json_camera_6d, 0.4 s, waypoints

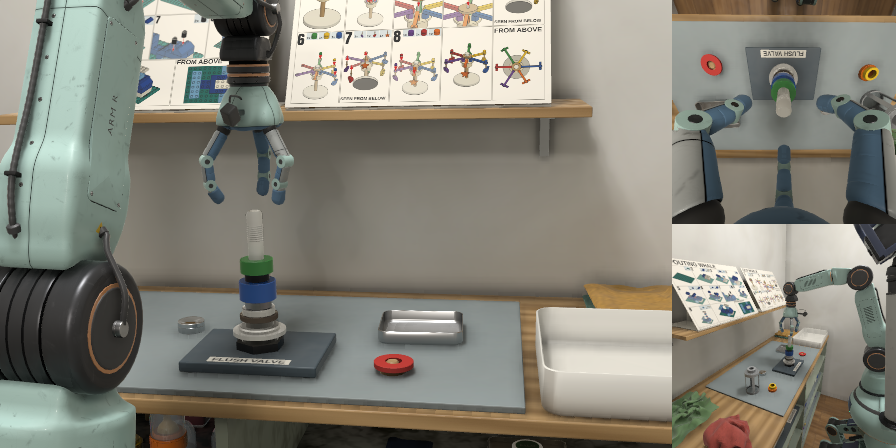R -118 -47 1204, 2 98 20, -76 -11 64, 82, tips 0 -49 147, 43 25 146, -42 24 147. Base. Camera 450, -3 -98 -20
{"arm": {"position": [-0.118, -0.047, 1.204], "rotation": [-0.654, 0.162, -0.739, -0.757, -0.114, 0.644], "gripper": 0.082, "thumb": [0.000, -0.049, 0.147], "index": [0.043, 0.025, 0.146], "middle": [-0.042, 0.024, 0.147]}, "base": [0.000, 0.000, 0.000]}

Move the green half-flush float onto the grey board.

{"arm": {"position": [-0.118, -0.042, 1.205], "rotation": [-0.654, 0.163, -0.739, -0.756, -0.110, 0.645], "gripper": 0.080, "thumb": [0.000, -0.046, 0.147], "index": [0.038, 0.022, 0.146], "middle": [-0.040, 0.023, 0.147]}, "base": [0.000, 0.000, 0.000]}
